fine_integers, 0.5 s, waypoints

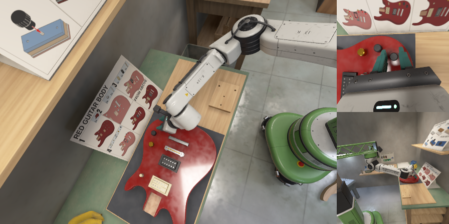R 951 -82 944, 59 -20 -78, -33 -94 0, 33. Base. Camera 804 160 1678, 13 -37 -92, -98 8 -18
95073,-8218,94424,28259,-4852,9900,3339,0,0,0

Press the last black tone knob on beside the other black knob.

93877,-3192,103524,28727,-3536,10152,7169,9,6,1
